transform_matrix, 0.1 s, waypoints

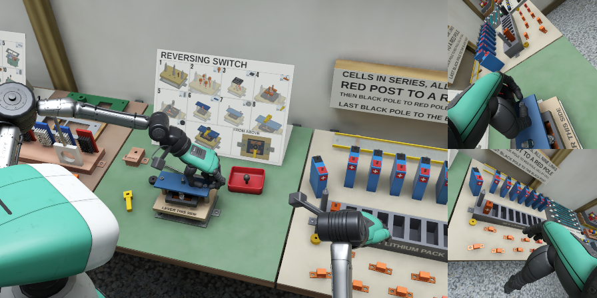R 535 -308 1069, 0 0 -100, 100 0 0, 96, tips 15 -12 123, 21 106 124, 4 106 125, -13 107 122, -28 104 102. L 531 121 947, -1 -1 -100, -57 82 0, 5, tips 18 -33 106, 18 -62 107, 6 -43 74, -10 -39 64, -22 -40 57. Base. Camera -41 -550 1926, 50 52 -69, 68 -73 -5
right matrix: 0.000 1.000 -0.001 0.535 1.000 0.000 0.000 -0.308 0.000 -0.001 -1.000 1.069; gripper: 0.096; thumb: 0.015 -0.012 0.123; index: 0.021 0.106 0.124; middle: 0.004 0.106 0.125; ring: -0.013 0.107 0.122; little: -0.028 0.104 0.102
left matrix: -0.823 -0.568 -0.005 0.531 -0.568 0.823 -0.005 0.121 0.007 -0.001 -1.000 0.947; gripper: 0.005; thumb: 0.018 -0.033 0.106; index: 0.018 -0.062 0.107; middle: 0.006 -0.043 0.074; ring: -0.010 -0.039 0.064; little: -0.022 -0.040 0.057
base: 0.000 0.000 0.000

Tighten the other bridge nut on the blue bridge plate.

left matrix: -0.425 -0.905 -0.013 0.529 -0.905 0.425 -0.007 0.120 0.012 0.009 -1.000 0.945; index: 0.018 -0.061 0.107; middle: 0.006 -0.044 0.074; ring: -0.010 -0.040 0.065; little: -0.021 -0.039 0.060
